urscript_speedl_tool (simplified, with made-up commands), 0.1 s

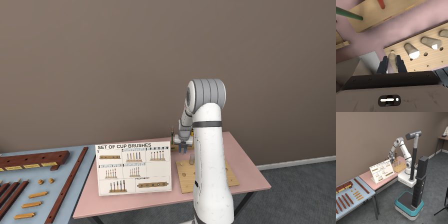R 96 688 558, 0 100 -1, 98 0 -18, 25. Base. Camera 819, 0 56 83, 100 0 0

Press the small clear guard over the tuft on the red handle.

speedl(in_tool([0.119, -0.017, -0.235, 0.00, 0.00, 0.00]), a=5)
rq_move(252)
set_base([0.000, 0.000, 0.00])
